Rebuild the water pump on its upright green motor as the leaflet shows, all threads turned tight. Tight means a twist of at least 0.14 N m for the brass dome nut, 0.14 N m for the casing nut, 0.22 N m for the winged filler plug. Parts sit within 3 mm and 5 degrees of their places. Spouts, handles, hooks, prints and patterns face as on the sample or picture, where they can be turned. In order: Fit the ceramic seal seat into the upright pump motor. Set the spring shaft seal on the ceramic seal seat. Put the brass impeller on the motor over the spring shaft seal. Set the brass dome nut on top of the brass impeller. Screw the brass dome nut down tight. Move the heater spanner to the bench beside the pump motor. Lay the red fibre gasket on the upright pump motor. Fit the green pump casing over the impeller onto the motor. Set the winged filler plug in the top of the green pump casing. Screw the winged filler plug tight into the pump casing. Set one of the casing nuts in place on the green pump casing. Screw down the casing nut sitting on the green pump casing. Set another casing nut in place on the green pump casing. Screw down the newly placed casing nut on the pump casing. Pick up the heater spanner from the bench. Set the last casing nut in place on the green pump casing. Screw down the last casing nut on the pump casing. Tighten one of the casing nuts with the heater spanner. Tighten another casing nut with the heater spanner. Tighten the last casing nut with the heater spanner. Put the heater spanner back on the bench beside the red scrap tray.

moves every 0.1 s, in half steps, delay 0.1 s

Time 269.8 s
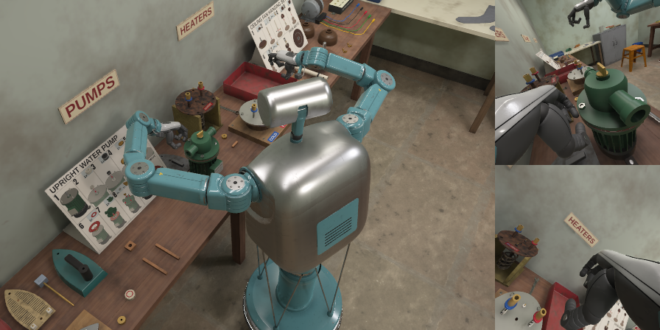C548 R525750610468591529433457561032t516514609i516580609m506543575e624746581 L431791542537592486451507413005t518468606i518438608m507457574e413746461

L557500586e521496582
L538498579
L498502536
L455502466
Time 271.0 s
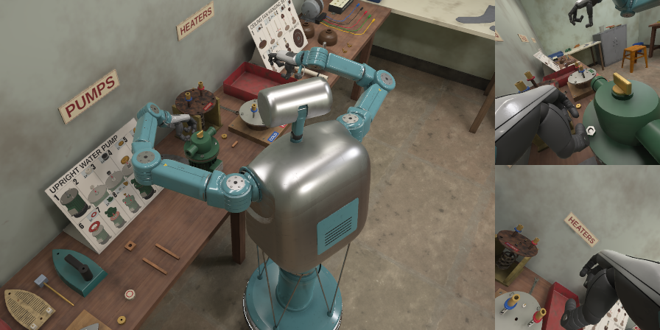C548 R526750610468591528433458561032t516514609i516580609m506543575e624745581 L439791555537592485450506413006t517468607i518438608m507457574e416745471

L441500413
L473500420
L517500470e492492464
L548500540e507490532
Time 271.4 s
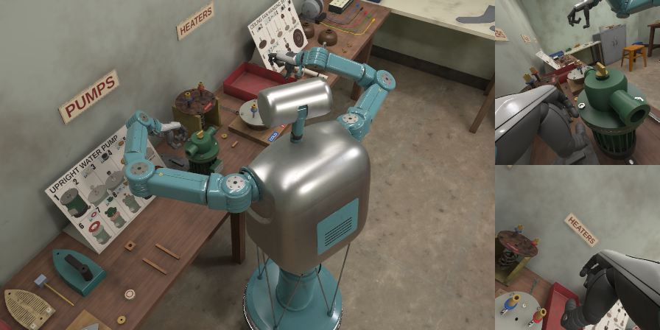C548 R525750610468591529433457561032t516514609i516580609m506543575e624746580 L431791542537592486451507413005t518468606i518438608m507457574e413746461

L557500586e521496581
L538498577
L498502536
L455502466
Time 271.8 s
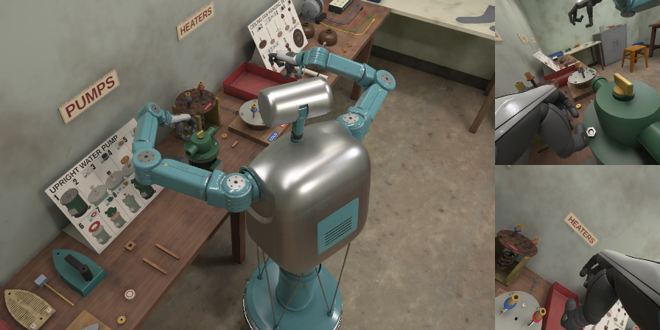C548 R526750610468591528433458561032t516514609i516580609m506543575e624745581 L439790555537592485450506413005t517468606i518439608m507457574e416745472

L443502416
L474500423
L515498470e492492464
L548500540e507490532
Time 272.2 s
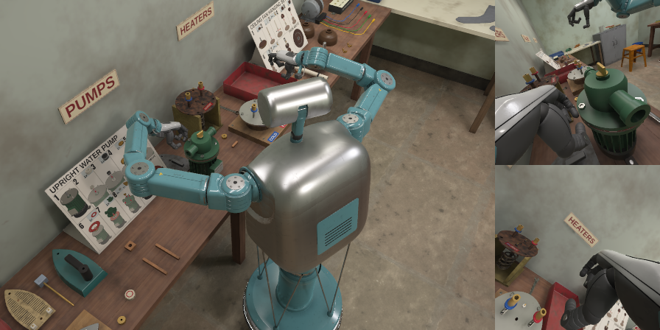C548 R525750610468591529433457561032t516514609i516580609m506543575e624745580 L431791542537592486451507413005t518468606i518438608m507457574e413746461

L557500586e521496582
L536500577e524500579
L502504539
L457502469
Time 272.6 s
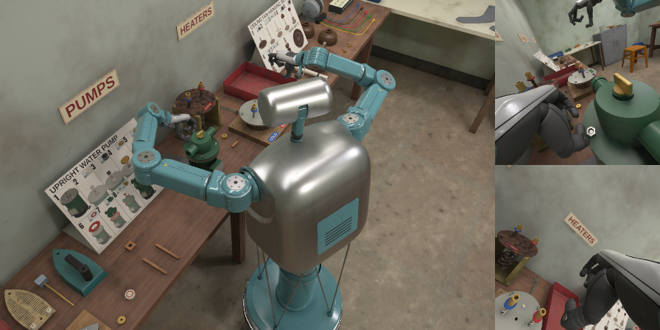C548 R526750610468591528433458561032t516514609i516580609m506543575e624745581 L439790555537592485450506413005t517468607i518438608m507457574e416745472

L443500414
L473500420
L515500470
L548500540e507492534
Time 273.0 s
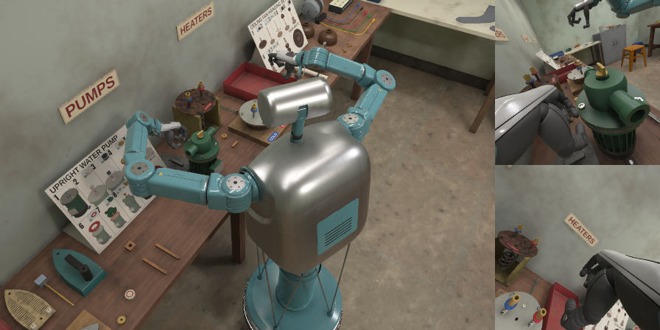C548 R525750610468590529433457561032t516514609i516580609m506543575e624745580 L431791542537592486451507413005t518468606i518438608m507457574e413746461

L557500586e520492578
L536500577
L503504543
L471498491
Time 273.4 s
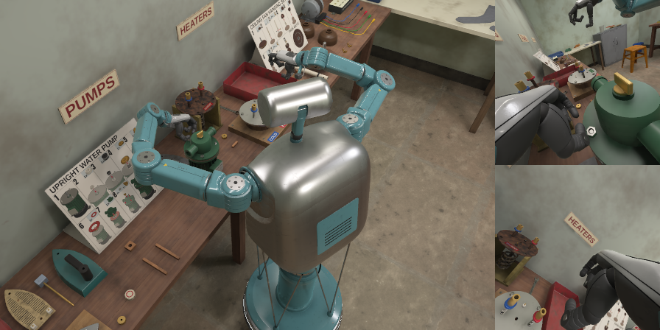C548 R526750610468591528433458561032t516514609i516580609m506543575e624746581 L438791555537592485451506413005t517468607i518438608m507457574e416745472

L465492456
L476494462
hold
hold
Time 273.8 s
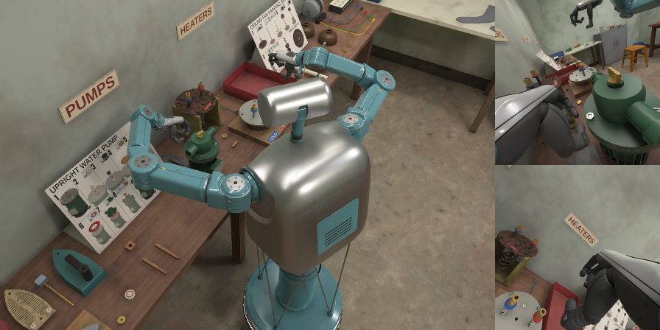C548 R525750610468590529433457561032t516514609i516580609m506543575e624746581 L433790549537592486451507413005t518468606i518438608m507457574e414745468

hold
hold
L486504475
L477506456
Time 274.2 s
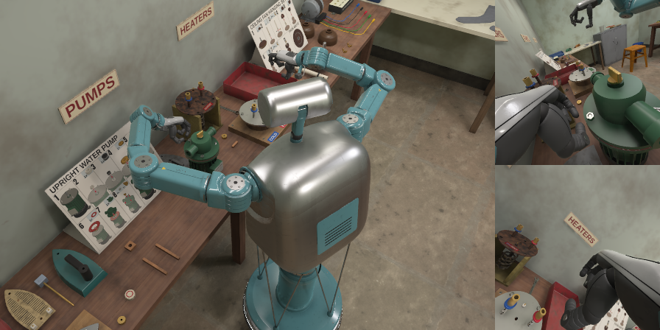C548 R525750610468591528433458561032t516514609i516580609m506543575e624746581 L433790549537592486451506413005t518468606i518438608m507457574e414745468

L495506457e491496458
L523502482
L548500538
L557500584
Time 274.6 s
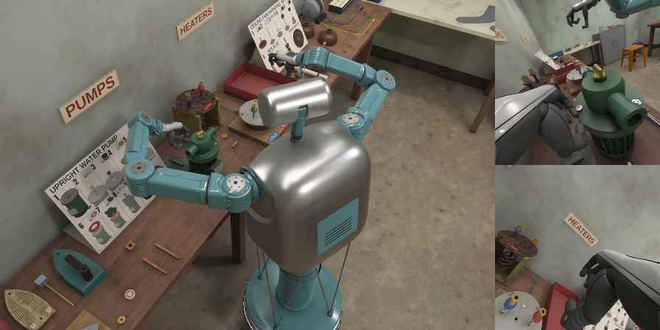C548 R525750610468591529433458561032t516514609i516580609m506543575e624746581 L433791543537592486451506413004t518468606i518440607m507457574e413745460

L538502577
L501504541500502500500
L457502469e492496474
L441500413e476494421
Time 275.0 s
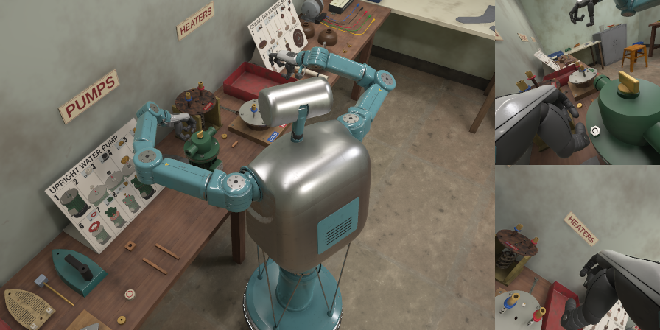C548 R526750611468591528433458561032t516514609i516580609m506543575e624746581 L437791555537592485450506414005t518468607i518438608m507457574e416746473

L473498420
L517500468
L550500541
L557500586
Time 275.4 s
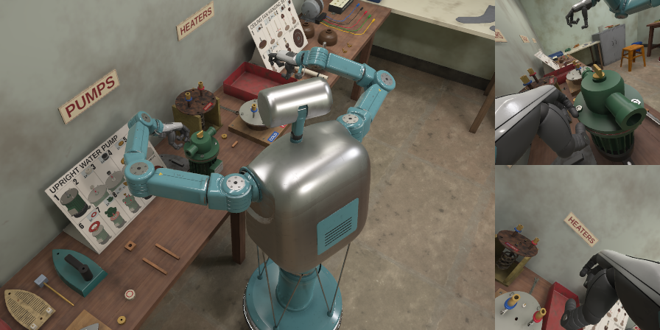C548 R525750610468591528433458561032t516514609i516580609m506543575e624746581 L433791543536592486451506413004t518468606i518440607m507457574e412745460

L536502577
L500504538e515500545
L455502468e492496474
L443500416e476496423
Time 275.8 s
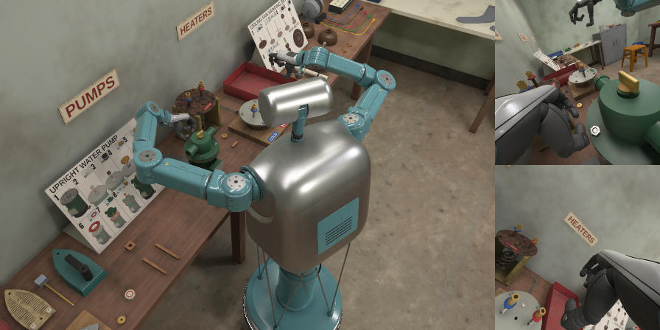C548 R526750611468591528433457561032t516514609i516580609m506543575e624746581 L437790555537592485450506414005t518468606i518438608m507457574e416746473

L474502423
L517498468
L548498538
L557500586
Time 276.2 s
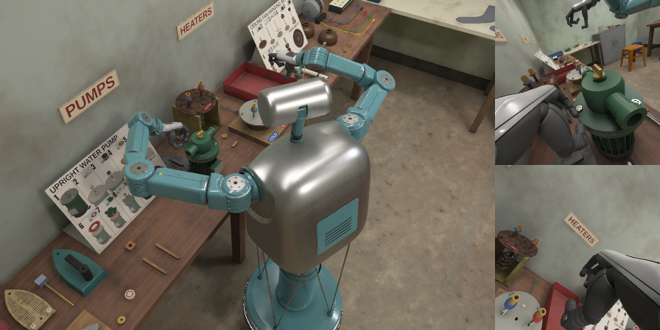C548 R525750610468591528433458561032t516514609i516580609m506543575e624746581 L433790543536592486451506413004t518468606i518440607m507457574e412745460

L538500579
L501506543
L474512486t498491494e495502483
L456510432e481498430
